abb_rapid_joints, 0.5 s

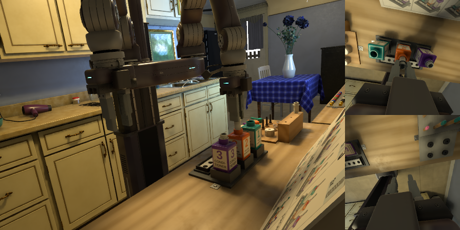R joints 39 22 19 124 0 15 -40, 285 -374 228, -1 1 -100, 1 -100 -1, 30. L joints -34 34 32 89 -2 24 37, 388 -32 166, 1 1 -100, 2 -100 -1, 18. Torso joints 877. Base. Camera 715 -634 347, -69 69 -23, 72 68 -11
T_ROB_R: MoveAbsJ [39.5,21.5,19.2,124.4,0.1,15.4,-40.4], vmax, fine, tool0;
T_ROB_R: g_MoveTo 30.1;
T_ROB_L: MoveAbsJ [-34.3,34.4,32.4,88.7,-2.0,24.4,37.1], vmax, fine, tool0;
T_ROB_L: g_MoveTo 18.0;
Set_torso [876.7];
Set_base [0.0,0.0,0.0];

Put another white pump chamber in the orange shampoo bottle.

T_ROB_L: MoveAbsJ [-34.1,36.3,32.9,87.6,-2.0,23.1,37.0], vmax, fine, tool0;
T_ROB_L: g_MoveTo 13.1;
